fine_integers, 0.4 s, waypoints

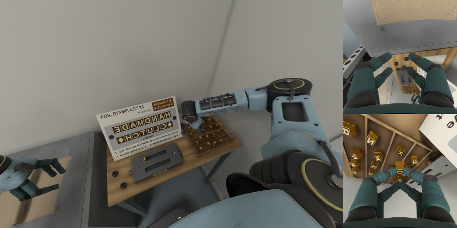R 429 -365 936, 16 -44 -88, 94 34 0, 8, tips 19 -12 130, 19 13 131, -19 5 128, -19 -5 128. L 420 263 1019, -8 -28 -96, 96 -27 0, 33, tips 19 25 131, 19 -24 131, -19 -24 131, -19 24 131. Base. Head -28 45. Camera 125 -39 1458, 62 -34 -71, -48 -88 0
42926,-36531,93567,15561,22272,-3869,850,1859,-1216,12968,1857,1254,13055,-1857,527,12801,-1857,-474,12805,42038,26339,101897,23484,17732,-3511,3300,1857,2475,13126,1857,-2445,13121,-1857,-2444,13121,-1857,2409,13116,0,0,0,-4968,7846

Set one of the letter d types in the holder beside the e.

43154,-27960,94145,6600,25822,-1697,0,1858,687,12026,1857,-1772,11218,-1857,-1763,11306,-1857,1832,11265,42032,26358,101867,23478,17731,-3524,3294,1857,2407,13088,1857,-2405,13147,-1857,-2404,13147,-1857,2412,13143,-2,4,1,-4966,7846
